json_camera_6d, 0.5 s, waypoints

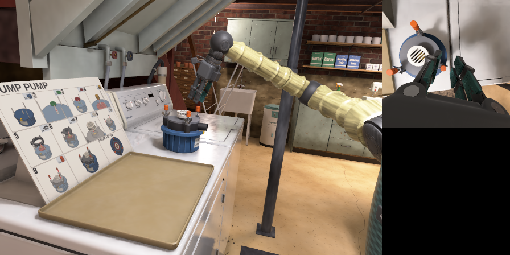R 24 -128 1088, -38 82 43, 57 -16 80, 31. Camera 342, 7 -97 -24
{"arm": {"position": [0.024, -0.128, 1.088], "rotation": [-0.723, -0.557, 0.408, 0.573, -0.155, 0.804], "gripper": 0.031}}

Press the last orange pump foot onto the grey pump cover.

{"arm": {"position": [0.090, -0.168, 1.020], "rotation": [-0.725, -0.554, 0.410, 0.574, -0.155, 0.804], "gripper": 0.112}}
